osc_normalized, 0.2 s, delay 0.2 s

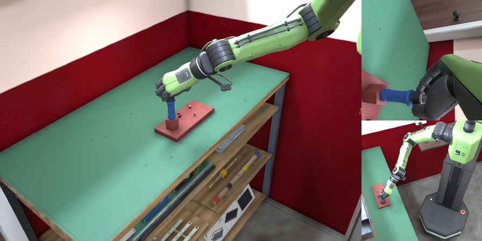R 433 -448 147, 25 -63 -73, 93 36 0, 21, tips 15 27 124, 21 64 125, 4 62 125, -13 59 121. Base. Camera 469 439 680, -6 -81 -58, -99 11 -5

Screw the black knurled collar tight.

[0.001, -0.008, 0.003, 0.264, -0.049, -0.593, 0.90, 0.004, 0.027, -0.006, 0.001, -0.014, -0.005, 0.001, -0.006, -0.007, 0.000, 0.000, 0.000, 0.000, 0.000, 0.000]
